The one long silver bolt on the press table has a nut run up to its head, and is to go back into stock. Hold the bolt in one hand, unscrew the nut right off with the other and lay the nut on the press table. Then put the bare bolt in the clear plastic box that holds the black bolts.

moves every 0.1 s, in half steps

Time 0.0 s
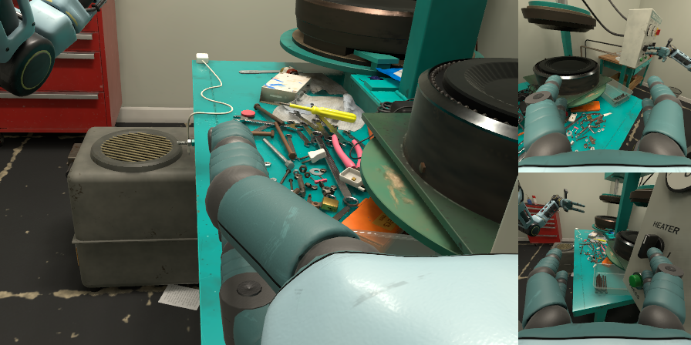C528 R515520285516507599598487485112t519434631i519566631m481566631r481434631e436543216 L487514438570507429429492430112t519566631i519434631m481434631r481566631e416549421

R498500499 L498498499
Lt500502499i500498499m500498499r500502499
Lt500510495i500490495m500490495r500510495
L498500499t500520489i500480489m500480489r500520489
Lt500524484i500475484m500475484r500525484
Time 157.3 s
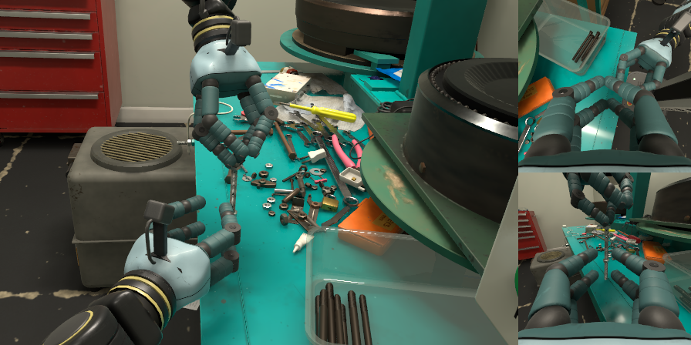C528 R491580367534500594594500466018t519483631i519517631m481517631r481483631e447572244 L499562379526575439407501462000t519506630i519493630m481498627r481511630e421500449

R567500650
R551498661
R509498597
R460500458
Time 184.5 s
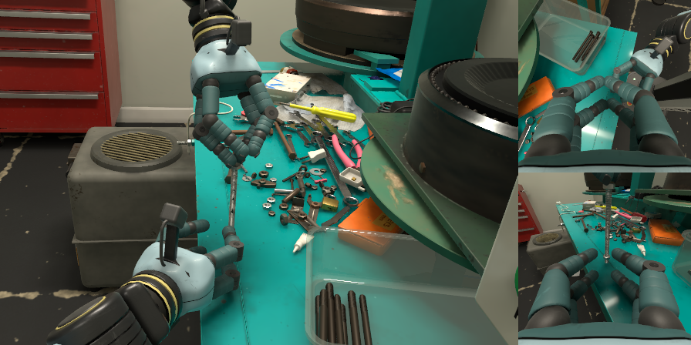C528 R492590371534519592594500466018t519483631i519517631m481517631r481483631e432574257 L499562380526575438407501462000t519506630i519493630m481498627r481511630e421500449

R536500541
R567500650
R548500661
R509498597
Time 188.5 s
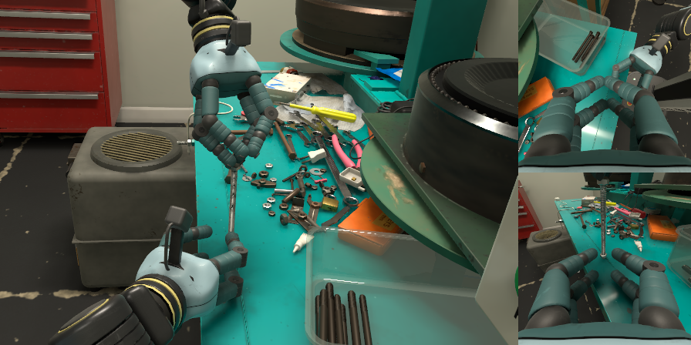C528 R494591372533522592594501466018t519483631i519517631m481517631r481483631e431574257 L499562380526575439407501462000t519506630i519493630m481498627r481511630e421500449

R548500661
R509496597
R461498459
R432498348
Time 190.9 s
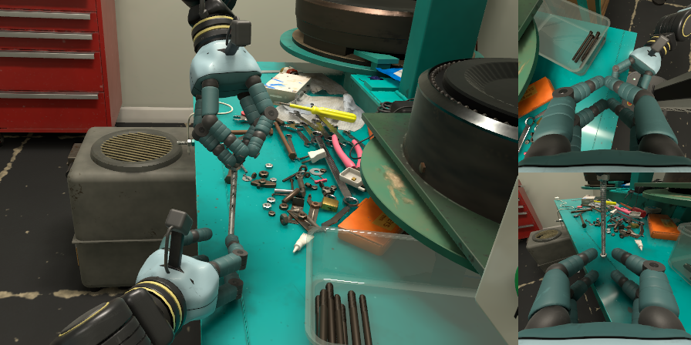C528 R493592369533522592594500466018t519483631i519517631m481517631r481483631e432574256 L499562380526575439407501462000t519506630i519493630m481498627r481511630e421500449

R549498660
R509496597
R461498459
R433498350
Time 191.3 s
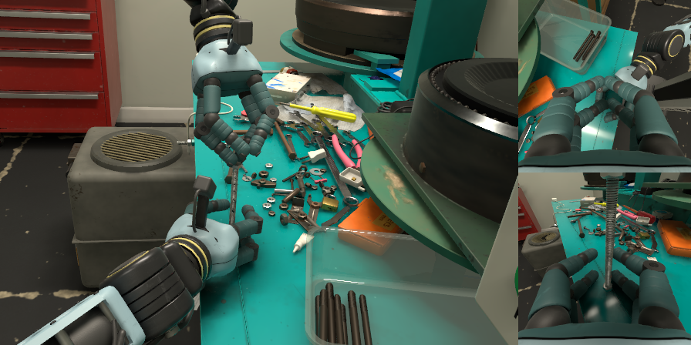C528 R496592384533523592594500466018t519483631i519517631m481517631r481483631e437574272 L500562381526574438407501462000t519506630i519493630m481498627r481511630e421500449

R448498338
R477496387
R501498450
R508500483
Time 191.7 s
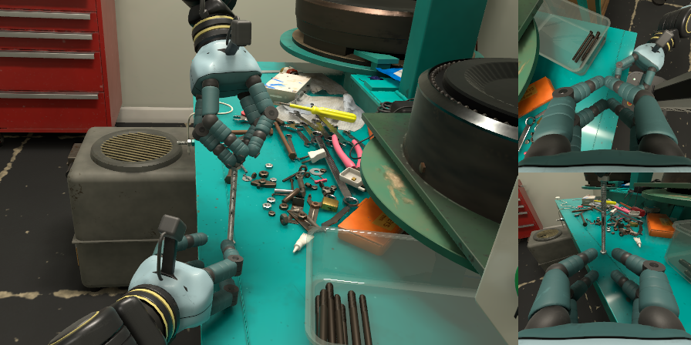C528 R492592366533523592594500466018t519483631i519517631m481517631r481483631e431573253 L499562380526575438407501462000t519506630i519493630m481498627r481511630e421500449

hold
hold
hold
hold
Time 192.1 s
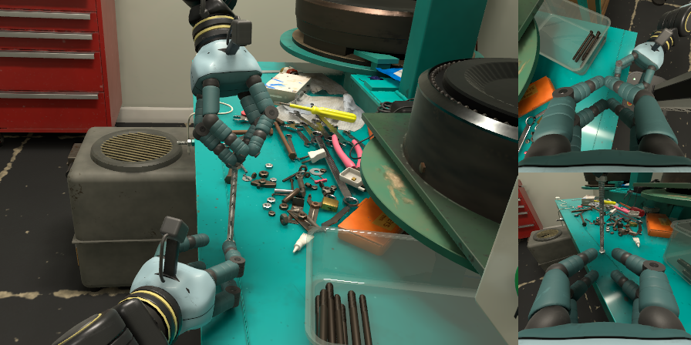C528 R492592366533522592594500466018t519483631i519517631m481517631r481483631e432573252 L499562380526575438407501462000t519506630i519493630m481498627r481511630e421500449

hold
hold
R533502590 L497508498
R557502669 L494508498
R545496674
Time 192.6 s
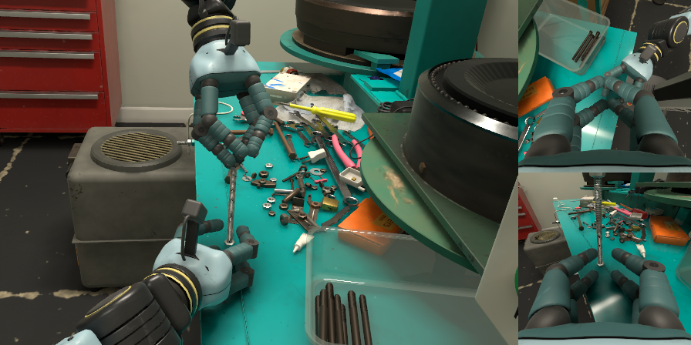C528 R496593375533522592594500466018t519483631i519517631m481517631r481483631e435574262 L499562380526575439407501462000t519506630i519493630m481498627r481511630e421500449

R508494606
R460496463
R432498351
R448498338
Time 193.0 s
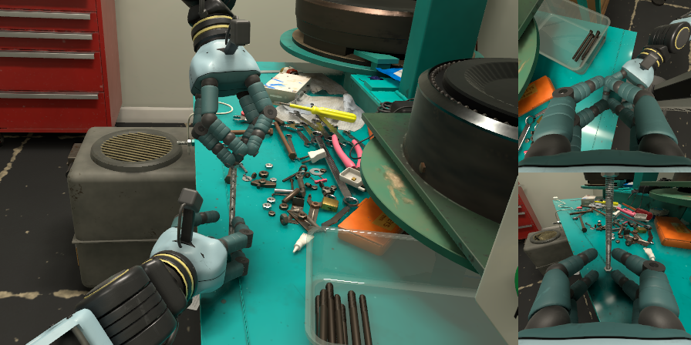C528 R493592376533523592594500466018t519483631i519517631m481517631r481483631e433574266 L499562380526574438407501462000t519506630i519493630m481498627r481511630e421500449

R482496404
R536498541
R567500650
R551498661
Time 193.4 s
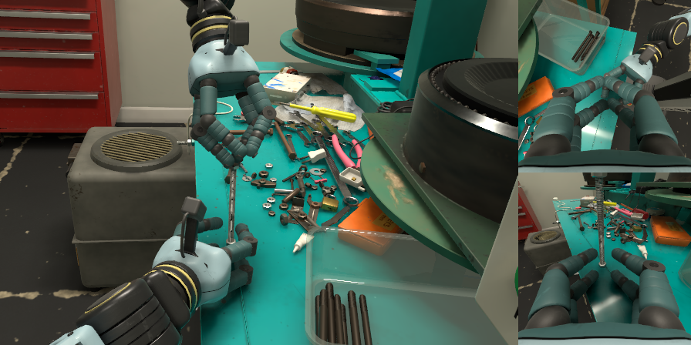C528 R497593381533522592594500466018t519483631i519517631m481517631r481483631e435574263 L499562380526575438407501462000t519506630i519493630m481498627r481511630e421500449

R509494597
R461496459
R432498348
R448498338
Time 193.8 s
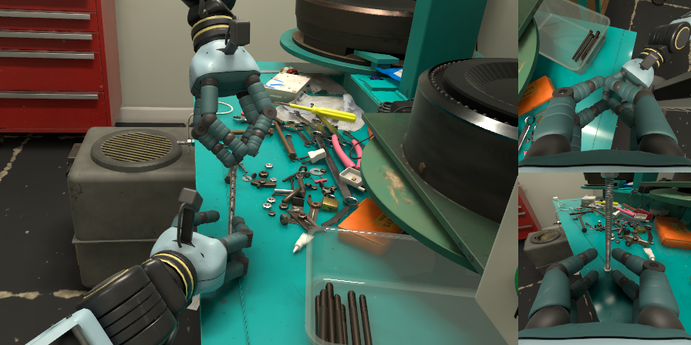C528 R493592376533523592594500466018t519483631i519517631m481517631r481483631e433574266 L499562380526574438407501462000t519506630i519493630m481498626r481511630e421500449

R479496389e493490384
R503496451
hold
hold
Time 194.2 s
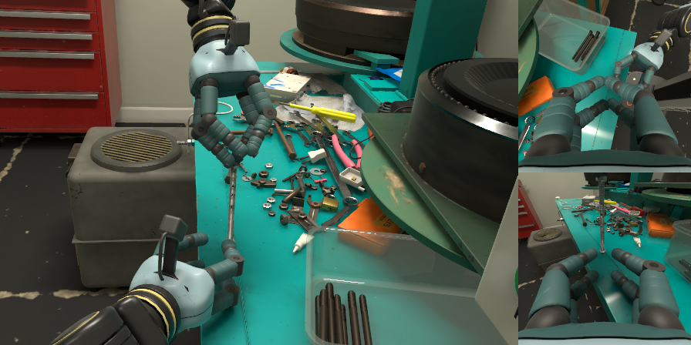C528 R492592366533523592594501466018t519483631i519517631m481517631r481483631e432573252 L499562380526574438407501462000t519506630i519493630m481499626r481511630e421499449

hold
hold
hold
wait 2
R498496499 L498496499
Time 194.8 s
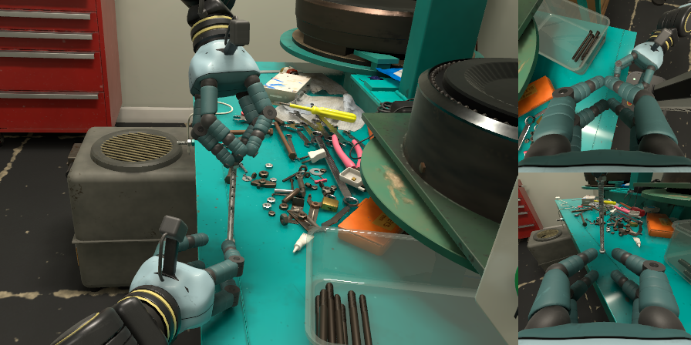C528 R492592366533522592594500466018t519483631i519517631m481517631r481483631e433573252 L499562380526574438407501462000t519506630i519493630m481499626r481511630e421499449

R497494498 L497486500
L498484499
hold
hold
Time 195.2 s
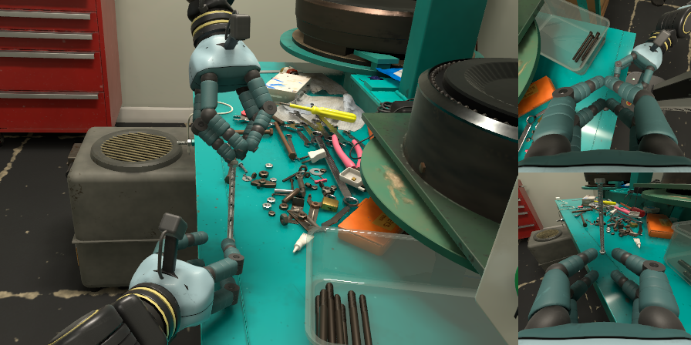C528 R492591366533523592594501466018t519483631i519517631m481517631r481483631e432573252 L499561381525574438407500462000t519506630i519493630m481495629r481510630e420498449

Lt500501501i500500501m500497502r500502502
hold
Lr500501501
Li500501500m500500501r500498500
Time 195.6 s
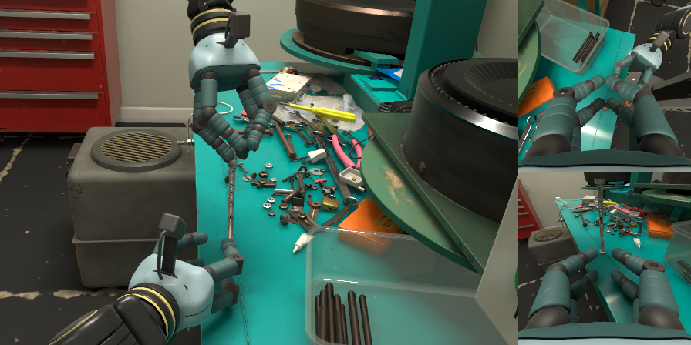C528 R492591366533522592594501466018t519483631i519517631m481517631r481483631e432573252 L499560380525574438407500462000t519507631i519492631m481493631r481511631e420498449

Lt500499500i500502500r500496500
Lt500501500i500499500m500498500
R498498499t500498500i500502500m500502500r500498500 L497500498502500501500t500507500i500494500m500493500r500504500
R497496498 L495498493517500508500t500513500i500488500m500487500r500511500
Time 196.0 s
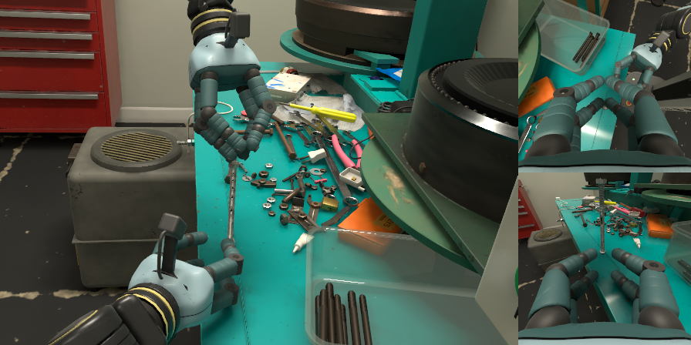C528 R492591366533523592594501466018t519483631i519517631m481517631r481483631e432573252 L499560380525574438407500462002t519509631i519491632m481491631r481509631e420498449

R497492498 L495498491536500516500t500511500m500489500
R495490496 L497498488552498521500m500493500
R495490496 L500500490560492525500t500502500
R495490496 L507504495561482526500
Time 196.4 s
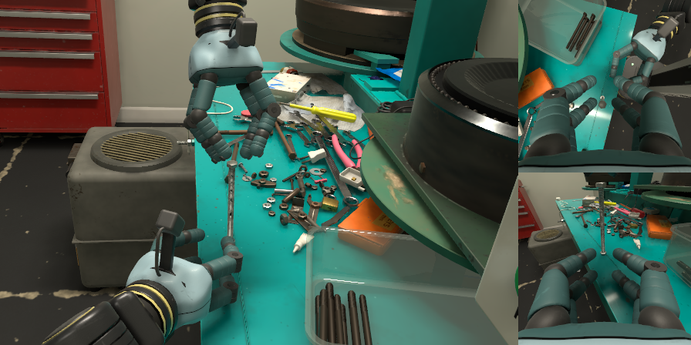C528 R491590366533523592594500466021t519481631i519519631m481519631r481481632e431573252 L498561379518586452407499464022t519520631i519481632m481481631r481519631e428510450

R497490498 L511510496558472526500t500499500i500500499m500501500r500500499
R497490498 L511512496553468524500m500501500
R495490496 L508514493547466522500
R495490496 L506512492541470520500e595540455
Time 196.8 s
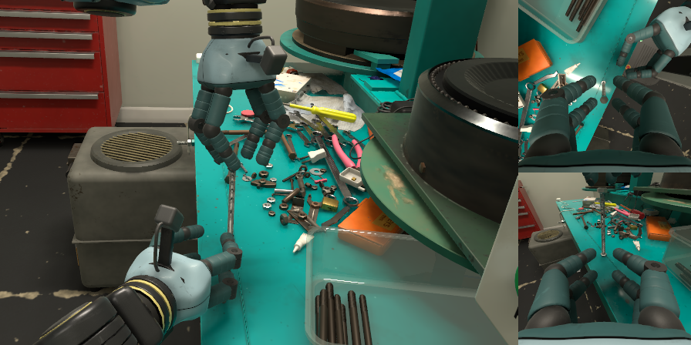C528 R491589366533523592594500466021t519481631i519519631m481519631r481481632e430572252 L499563380508598484414499449022t519519631i519481631m481481631r481519631e446527444

R494492498 L503510493532476518500e577514464
R497494498 L501506496523484513500e554500477
hold
hold
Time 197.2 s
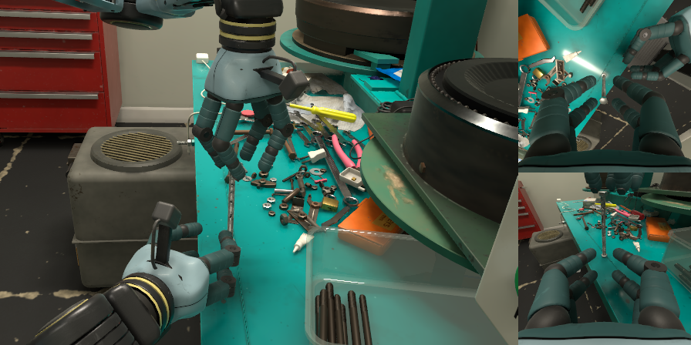C528 R491588365533523592594501466021t519481631i519519631m481519631r481481632e429573252 L500565379501600499420500440022t519519631i519481631m481482631r481519631e456529439

hold
R498498499498500499500
hold
hold
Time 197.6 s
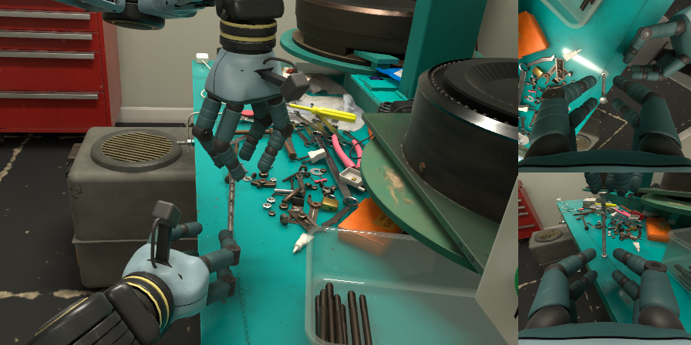C528 R491587365533523592594500466021t519481631i519519631m481519631r481481632e428573252 L500565379500600500421500439022t519519631i519481631m481482631r481519631e457529439

hold
hold
hold
R497500498
R497498498 L497500498
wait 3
L503504502500478500500e499488504
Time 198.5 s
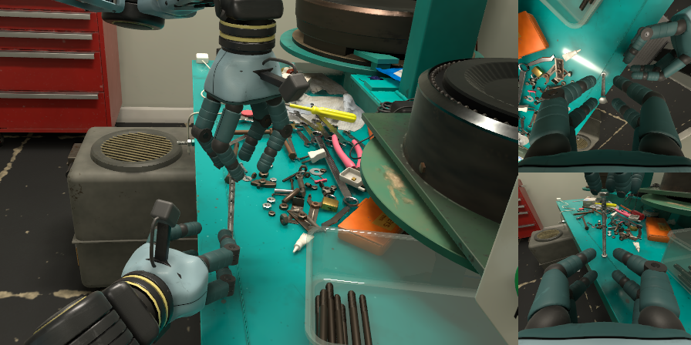C528 R490587365533523592594500466021t519481631i519519631m481519631r481481632e428573252 L499565379500600500420500439022t519519631i519481631m481482631r481519631e457529439

L505506507500456500500
L508510509500440500500
L507510508500442500500
L503512505500458500500
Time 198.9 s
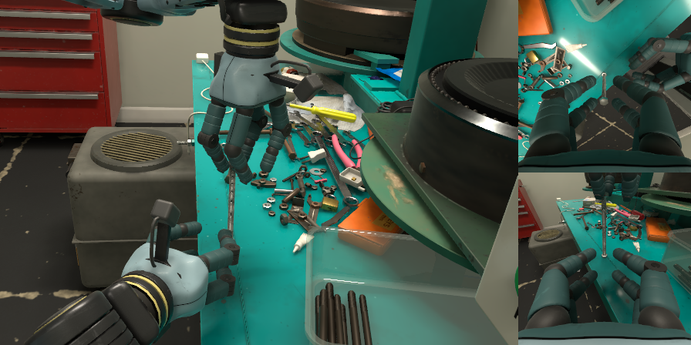C528 R490587365533523592594500466021t519481631i519519631m481519631r481481632e428572252 L500566381500600500435500424022t519519631i519481631m481482631r481519631e456528440

L502512501
hold
hold
hold
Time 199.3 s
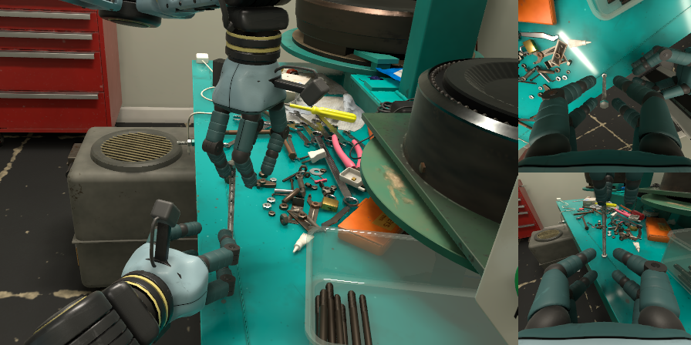C528 R490587365533523592594500466021t519481631i519519631m481519631r481481632e428572252 L501568381500600500447500415022t519519631i519481631m481482631r481519631e455528440

L498500499
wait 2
Lt500495500i500504501m500505500r500496501
hold
Lt500494500i500504500m500505500
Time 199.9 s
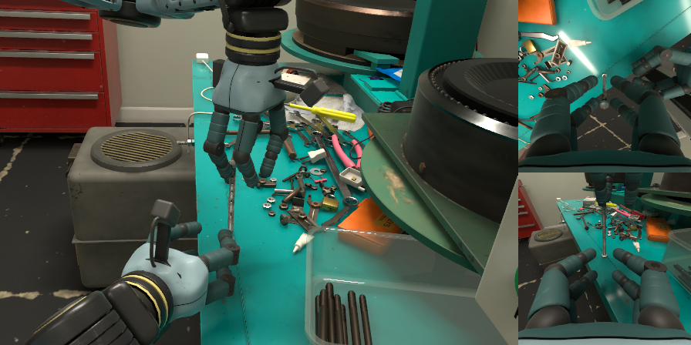C528 R490587365533523592594500466021t519481631i519519631m481519631r481481632e428572252 L501568381500600500447500415016t519515631i519483631m481484631r481517631e455528440

Lt500494500i500506500m500505500r500495500
Lt500494500i500506500m500505500r500494500
Lt500494500m500505500r500494500
Lt500494500i500506500m500500499r500499500
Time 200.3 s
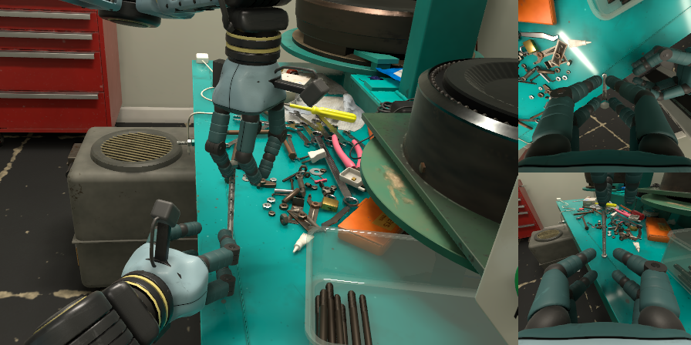C528 R490587365533523592594500466021t519481631i519519631m481519631r481481632e428572252 L501568381500600500447500415003t519508631i519489631m481487632r481513632e455528440

Li500506500m500500499r500500499
Lt500499500i500504500m500503499r500497499
Lt500493496i500512494m500515494r500484493
Lt500497498i500504497m500509498r500491497
hold
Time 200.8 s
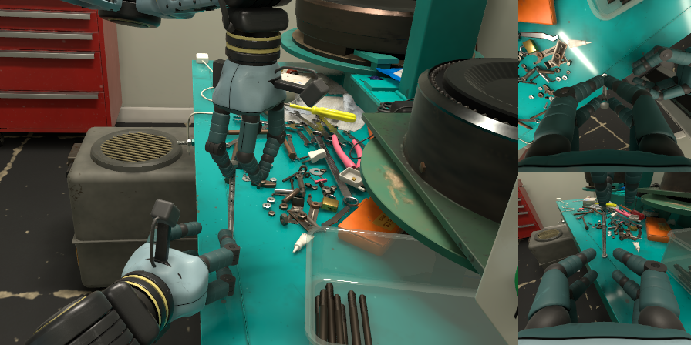C528 R490587365533523592594500466021t519481631i519519631m481519631r481481632e428572252 L501568381500600500447500415000t519505631i519493631m481488631r481512632e455528440

hold
R503500512 L498490499
R509502527503500500500 L498482499
R514500547 L498474499
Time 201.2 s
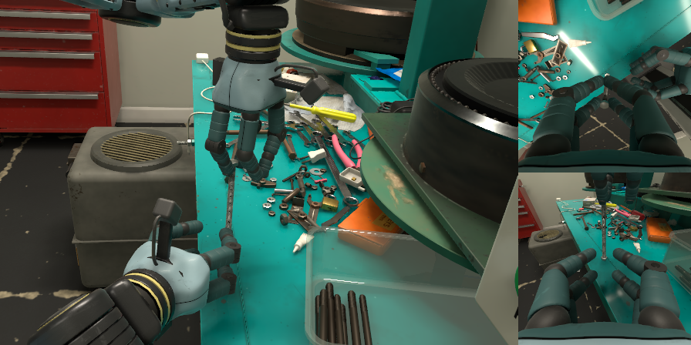C528 R491587367533523592594500466021t519481631i519519631m481519631r481481632e429573254 L501567381500600500447500415000t519505631i519492631m481488632r481512632e455528440

R519500559 L498470499
R522498566 L497472498
R522498566 L497476498
R519498559
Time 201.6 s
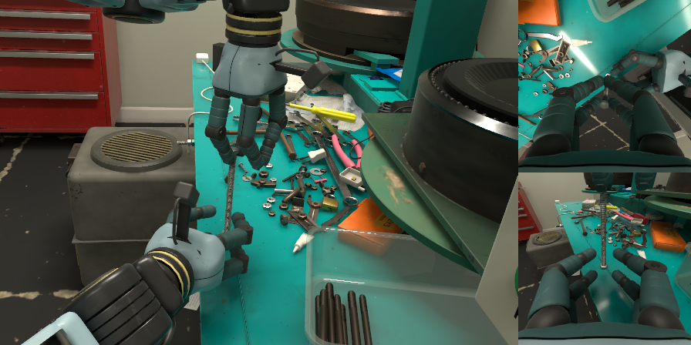C528 R494588377533522592594500466021t519481631i519519631m481519631r481481632e432574264 L501563381500600500447500415000t519505631i519492631m481488632r481512632e456527440

R515498548 Lt500498499
R511498532 L500496497
hold
hold
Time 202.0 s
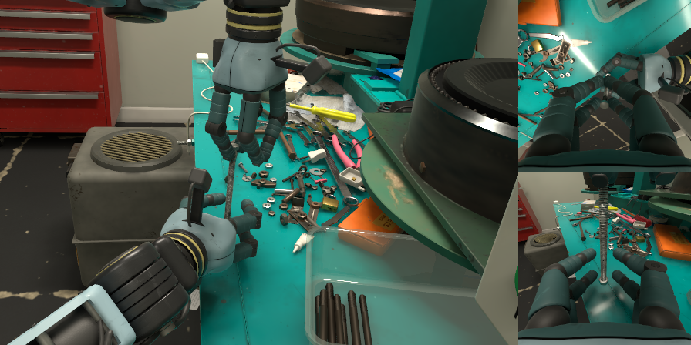C528 R497588383533522592594500466021t519481631i519519631m481519631r481481632e434574270 L501562381500600500447500415000t519505631i519492631m481488632r481512632e457526440

hold
hold
hold
Li500503498
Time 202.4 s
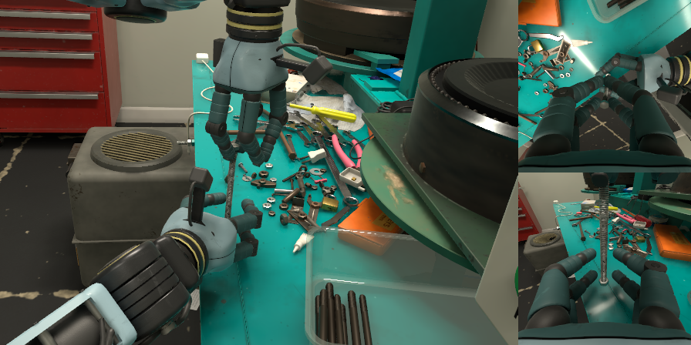C528 R497588384533522592594500466021t519481631i519519631m481519631r481481632e434574270 L501562381500600500447500415000t519505631i519492631m481488632r481512632e457526440

hold
hold
hold
hold
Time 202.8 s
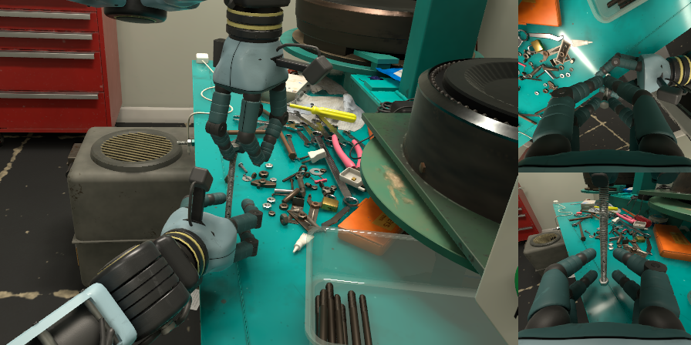C528 R497588384533522592594500466021t519481631i519519631m481519631r481481632e434574270 L501562381500600500447500415000t519505631i519492630m481488632r481512632e457526440

R500498497 L497498498504500495500t500499499e502488501
R501500496 L497498498509500492500e506482502
L498498496512500492500
L497498495512500492500
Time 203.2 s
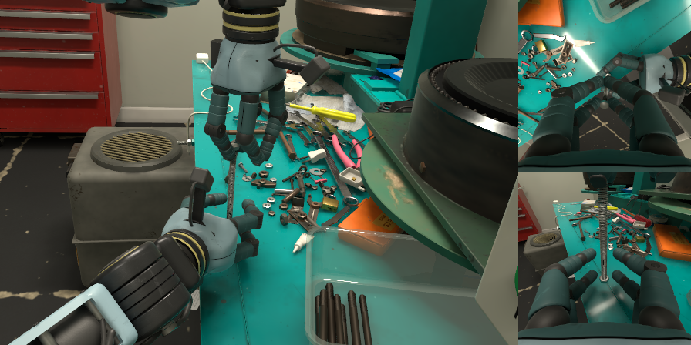C528 R497588383533522592594500466021t519481631i519519631m481519631r481481632e435574270 L501562381503600503447504415000t519505630i519492630m481488632r481512632e457525440

R500498497
hold
hold
L498498499t500498499e500490503
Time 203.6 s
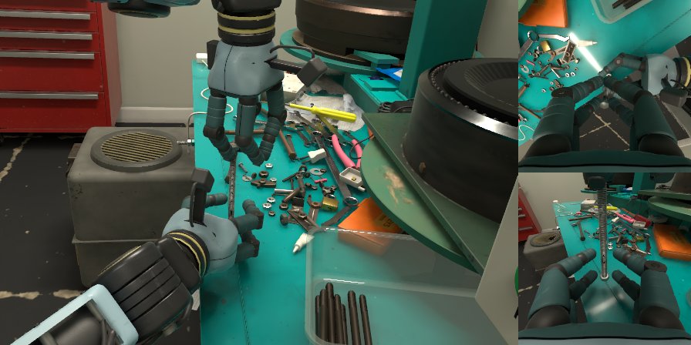C528 R497588383533522592594500466021t519481631i519519631m481519631r481481632e435574270 L501562381505600507447508416000t519505630i519492630m481488632r481512632e458524440

Li500504499e499490504
hold
Lt500498500
hold
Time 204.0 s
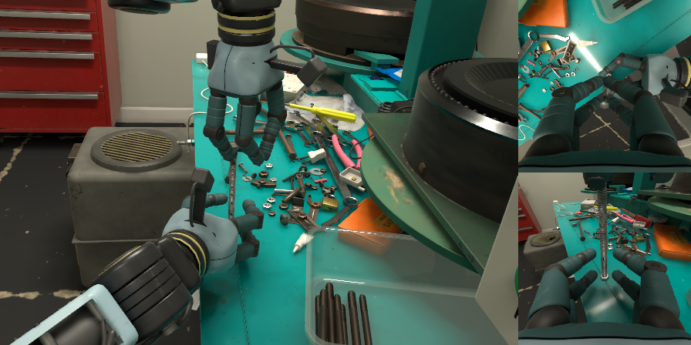C528 R497588383533522592594500466021t519481631i519519631m481519631r481481632e435574270 L501562381505600507447508416000t519505630i519492630m481488632r481512632e458523440

hold
hold
hold
hold
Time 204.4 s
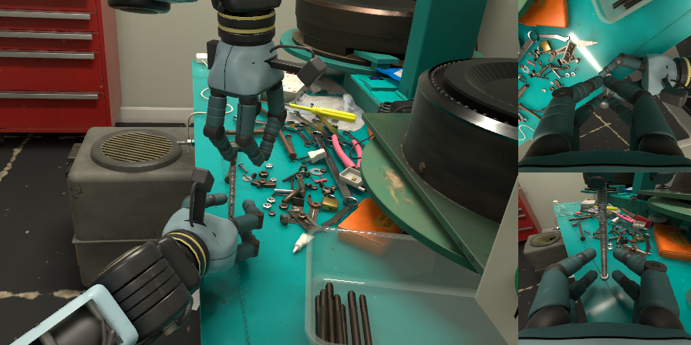C528 R497588383533522592594500466021t519481631i519519631m481519631r481481632e435574270 L501562381505600507447508416000t519505631i519492631m481488632r481512632e458523440

hold
Lt500498499
hold
hold
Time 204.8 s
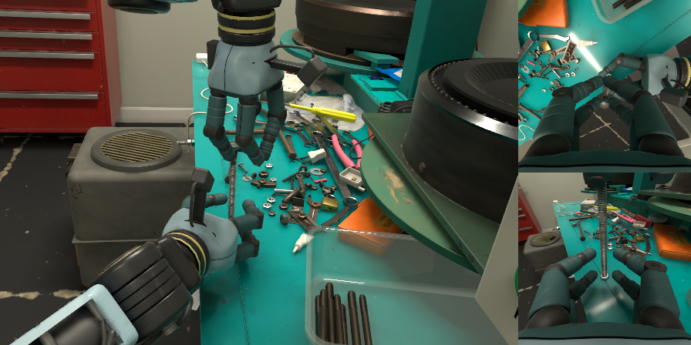C528 R497588383533522592594500466021t519481631i519519631m481519631r481481632e435574270 L501562381505600507447508416000t519505631i519492631m481488632r481512632e458523440

hold
hold
hold
Re532502482
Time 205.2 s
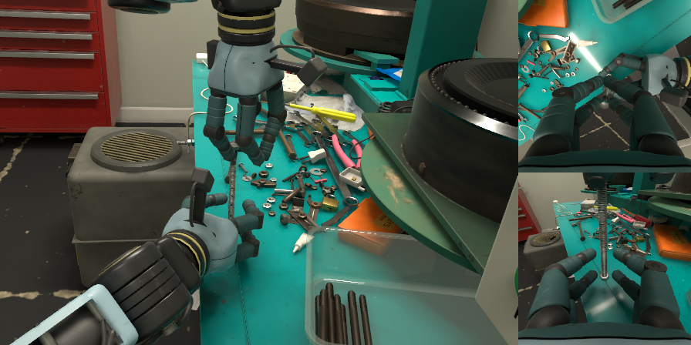C528 R497588383533522592594500466021t519481631i519519631m481519631r481481632e435574270 L501562381505600507447508416000t519505631i519492631m481488632r481512632e458523440

Re560504466
Re582502455
Re586498456
R497500498500498500500e585494461
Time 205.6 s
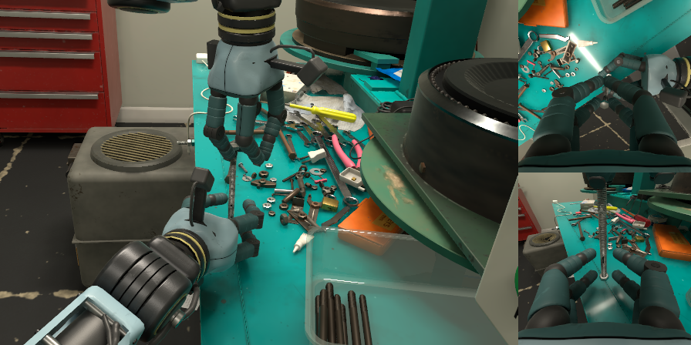C528 R497588383533522592594500466021t519481631i519519631m481519631r481481632e444575264 L501562381505600507447508416000t519505631i519492631m481488632r481512632e458523440

Re583490466
Re579486471
Re578484476
R498498499e577480480
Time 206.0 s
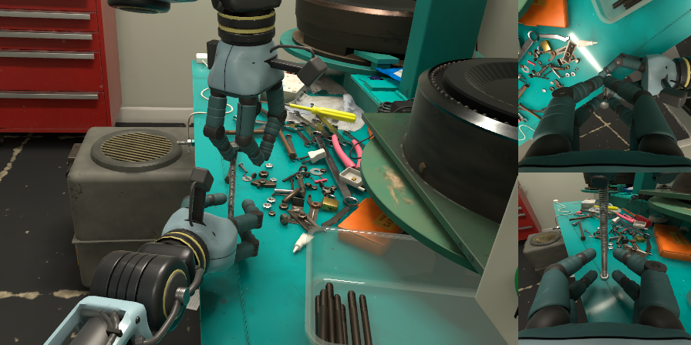C528 R497588383533522592594500466022t519481631i519519631m481519631r481481632e456573260 L501562381505600507447508416000t519505631i519492631m481488632r481512632e458523440

Rt500504500i500496500m500496500r500505500e578476483
Rt500505500i500495500m500494500r500506500e561478487
R498500496t500505500i500495500r500506500
Rm500498500r500502500
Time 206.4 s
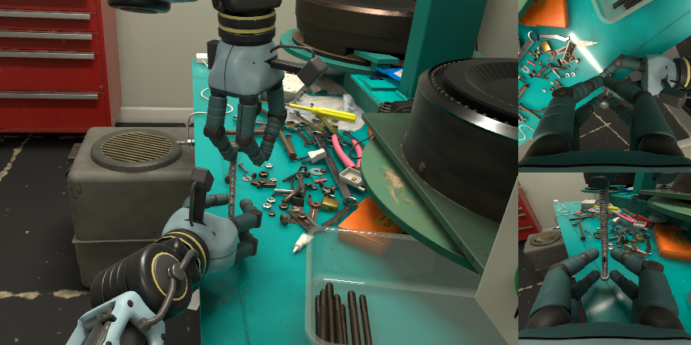C528 R497588383533522592594500467013t519486631i519515631m481514631r481486632e466570257 L501562381505600507447508416000t519505631i519492631m481488632r481512632e458523440

Rt500504499i500495498m500494498r500506498 L497498498500496500500
R497498498500504500500t500506497i500490496m500489495r500512495 L500498503500464500500e504488501
R498498499500508500500t500509495i500485493m500484492r500517492 L503498510500420500500
R497498500500512500500t500509496i500487494m500486493r500515493 L505498517500382500500e504486501
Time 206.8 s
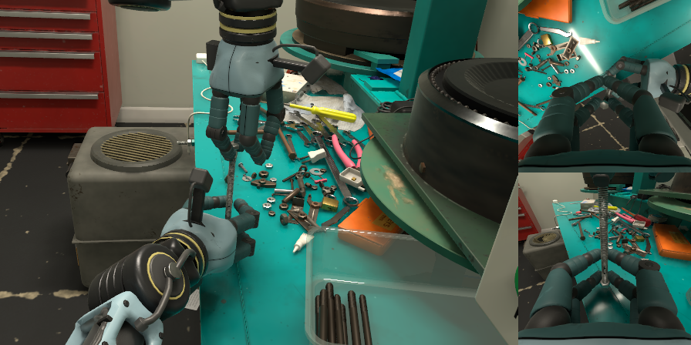C528 R497588383534522591594500465000t519492629i519506628m481507628r481494629e465570257 L501562382504600507461508408000t519505631i519492631m481488632r481512632e458522440

R497500500500516500500t500506498i500492496m500491496 L502498520500362500500i500503499e500484503
R497500500501516498500t500500501i500500501m500498500r500502500 L498498522500356500500m500507497e495484506
R496500499501518498500t500494502i500506503m500505502r500495502 L494498521500354500500
R497500498500518500500t500495503i500507504m500506503r500493503 L489498520500354500500
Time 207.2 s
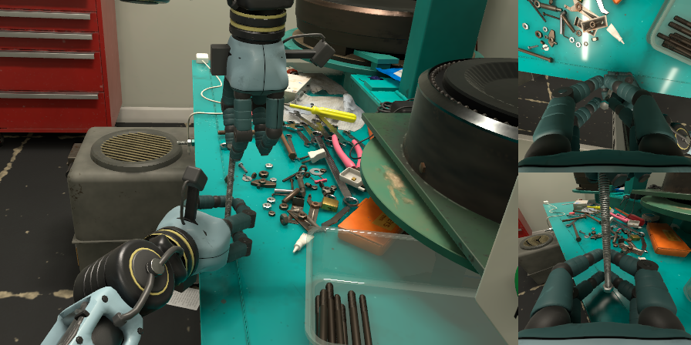C528 R497588383541522588591500458000t519492629i519507629m481508629r481494629e458573260 L501562385498600508534508406000t519505631i519492631m481488632r481512632e458520441

R497498498500516500500 L486498517500352500500
R498498499500516500500t500499501i500503501m500502501 L482498513502352501500
R498498499500516500500r500499500 L480498509502352501500
R498498499500518500500 L477498507500352500500
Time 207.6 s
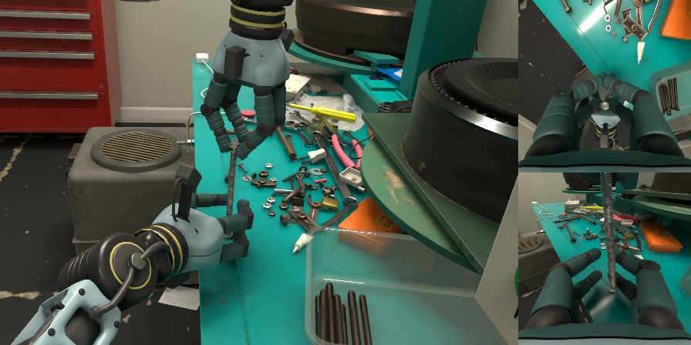C528 R497588383549522584587500450008t519488631i519512631m481512631r481488631e450574263 L499562388493600504591508460000t519505631i519492631m481488632r481512632e454520443

R498498499500516500500 L475498503500352500500
R498498499500516500500e453500524 L474498497500352500500
R497498500501516498500 L476498491499354502500
R497500498500518500500e453498527 L479500488499352502500
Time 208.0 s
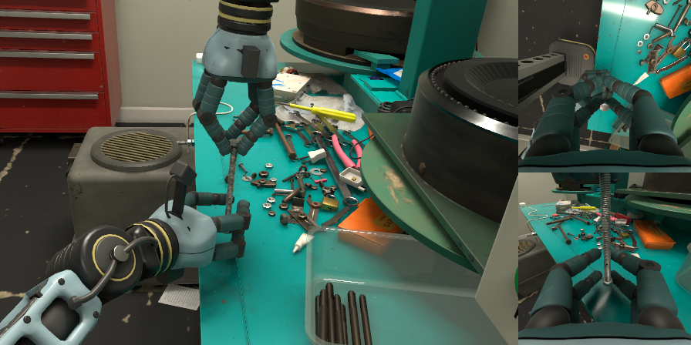C528 R497588383556522580582500443008t519488631i519512631m481512631r481488631e443575267 L495562388493600497592508537000t519505631i519492631m481489631r481511631e449518445

R496500499500518500500 L480500484499352502500i500504498
R497500498500518500500 L482498481499352502500
R498498499500516500500 L486498479500352500500
R497498498500516500500 L492498475500352500500e491492505
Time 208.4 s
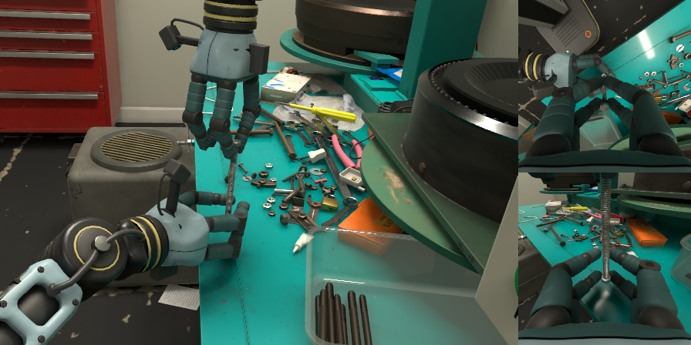C528 R497588383563522574576500435008t519488631i519512631m481512631r481488631e435574271 L493562385497600493537508592000t519505631i519492630m481489631r481511631e445518447

R497500498500516500500e448488533 L496498476500356500500
L498498480497388500500
L500498487497432500500
R498498499
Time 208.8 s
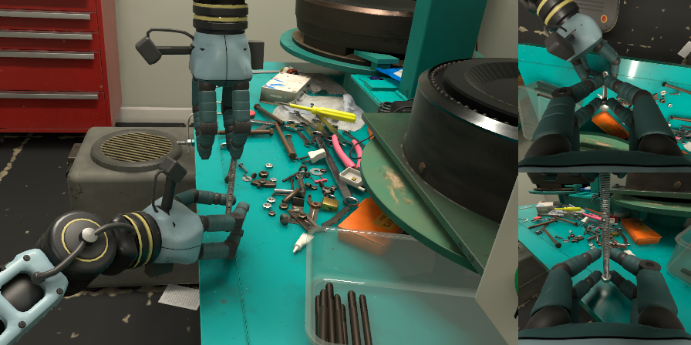C528 R497588383568523570572500430008t519488631i519512631m481512631r481488631e429573274 L492562383502600492474509596000t519505631i519492630m481489631r481510631e445517447

L498500496500490500500i500503499
hold
hold
hold
Rt500496500i500504500m500504500r500496500
